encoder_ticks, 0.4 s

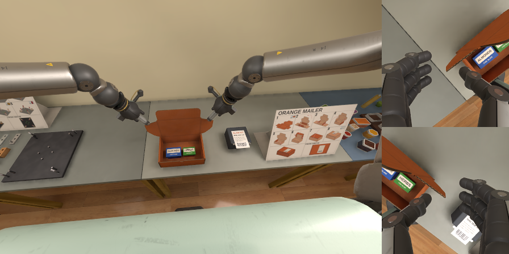R joints 113 39 -128 111 -44 -2 -156, 566 -153 236, 27 22 -94, 71 -70 4, 43, tips 0 -32 145, 23 30 147, 0 30 147, -23 30 147. L joints 111 46 -125 111 -48 -2 -162, 566 191 235, 27 -23 -94, -70 -72 -3, 43, tips 0 31 145, 23 -30 147, 0 -30 147, -23 -30 147. Torso joints 924. Base. Head -5 54. Camera 129 -6 761, 58 -5 -81, -8 -100 0
3336,2492,589,3316,1542,2024,271,43,0,-32,145,23,30,147,0,30,147,-23,30,147,3308,2575,629,3313,1504,2030,205,43,0,31,145,23,-30,147,0,-30,147,-23,-30,147,924,0,0,2048,1996,2666

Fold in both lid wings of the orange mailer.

3288,2447,590,3294,1571,1991,289,44,0,-32,145,23,30,147,0,29,147,-23,31,147,3258,2531,632,3297,1535,1989,217,44,0,31,145,23,-30,147,0,-30,147,-23,-30,147,925,0,0,2048,1995,2666
